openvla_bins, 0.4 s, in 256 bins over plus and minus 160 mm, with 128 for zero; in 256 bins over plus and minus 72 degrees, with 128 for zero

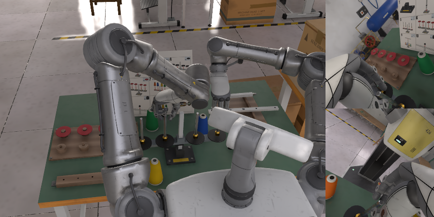R 220 9 1240, 1 77 64, -2 64 -77, 14, tips 16 36 134, 25 66 135, 7 67 135, -11 43 70. L 13 29 1216, 0 77 64, 94 21 -26, 15, tips 16 -36 133, 26 -67 135, 7 -68 134, -11 -43 71. Base. Camera 1028, -1 -77 -64

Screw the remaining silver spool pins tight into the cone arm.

128 129 129 128 128 128 35 128 128 128 128 128 128 128 127 128 128 128 129 128 128 128 128 128 127 35 128 127 128 127 128 128 128 127 129 129 128 127 128 128 128
